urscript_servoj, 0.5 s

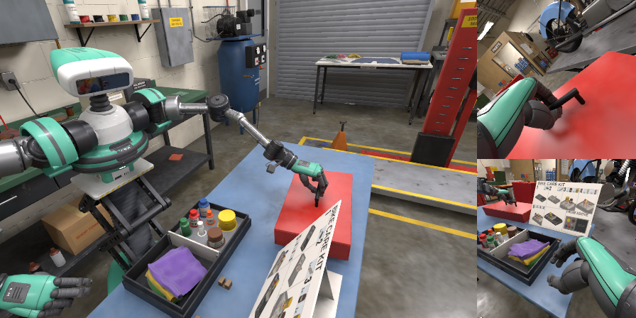R joints 43 102 -52 101 161 -45 -41, 450 -369 140, -3 63 -78, 95 26 18, 20, tips 15 29 124, 23 65 125, 7 64 125, -10 40 66, -21 39 60. L joints 101 34 -114 58 42 -28 73, 793 287 106, 42 6 -90, -90 -12 -43, 0, tips 15 -46 121, 17 -54 125, 5 -46 121, -11 -43 56, -22 -42 51. Torso joints 227. Base. Camera 983 -445 663, -51 70 -49, 82 56 -5
servoj([0.7478, 1.7727, -0.9081, 1.7661, 2.8066, -0.7858, -0.7125]) # right
rq_move(201) # right
set_thumb([0.015, 0.029, 0.124]) # right
set_index([0.023, 0.065, 0.125]) # right
set_middle([0.007, 0.064, 0.125]) # right
set_ring([-0.010, 0.040, 0.066]) # right
set_little([-0.021, 0.039, 0.060]) # right
servoj([1.7708, 0.5962, -1.9835, 1.0043, 0.7356, -0.4947, 1.2783]) # left
rq_move(255) # left
set_thumb([0.015, -0.046, 0.121]) # left
set_index([0.017, -0.054, 0.125]) # left
set_middle([0.005, -0.046, 0.121]) # left
set_ring([-0.011, -0.043, 0.056]) # left
set_little([-0.022, -0.042, 0.051]) # left
set_torso([0.227])
set_base([0.000, 0.000, 0.0000])

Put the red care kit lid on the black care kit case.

servoj([0.7483, 1.7740, -0.9096, 1.7668, 2.8085, -0.7855, -0.7145]) # right
rq_move(200) # right
set_thumb([0.014, 0.029, 0.124]) # right
set_middle([0.006, 0.065, 0.125]) # right
set_ring([-0.010, 0.041, 0.066]) # right
servoj([1.8363, 0.6985, -1.9756, 1.1407, 0.7640, -0.5222, 1.2287]) # left
rq_move(254) # left
set_thumb([0.020, -0.072, 0.107]) # left
set_index([0.020, -0.036, 0.117]) # left
set_middle([0.005, -0.038, 0.116]) # left
set_little([-0.021, -0.042, 0.051]) # left
set_base([0.000, 0.000, -0.0001])
